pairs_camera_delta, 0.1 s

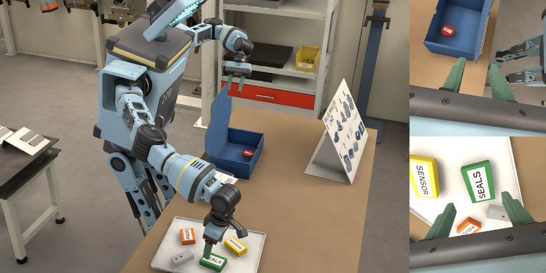R 26 346 1520, -17 79 59, -47 46 -75, 76. L 131 -211 2152, -22 95 -22, -95 -16 28, 40. Base. Camera 1148, 0 -86 -51

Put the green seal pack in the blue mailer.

R: position x=+0 y=+5 z=-6 rotation rx=-0.5 ry=-0.1 rz=-0.1 | L: position x=+0 y=+0 z=+0 rotation rx=-0.1 ry=+0.0 rz=+0.0 | base forward=+0 left=+0 turn_left=+0.0
